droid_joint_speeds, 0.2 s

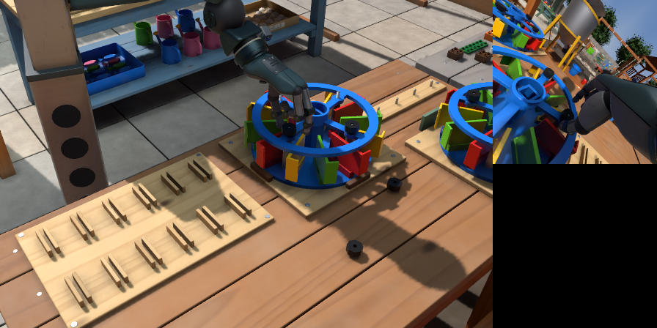R joints 64 45 125 -42 0, 300 -468 116, 11 -23 -97, 41 -87 26, 30, tips 15 16 125, 15 77 125, 6 43 74. Torso joints 724. Base. Camera -54 -1188 680, 26 72 -64, 94 -34 0

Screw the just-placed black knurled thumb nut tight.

[0.00, -0.09, -0.15, 0.67, 0.00, 0.74, -0.001, 0.022, -0.005, 0.000, -0.030, -0.005, 0.000, 0.000, -0.006, 0.000, 0.000, 0.000, 0.00]
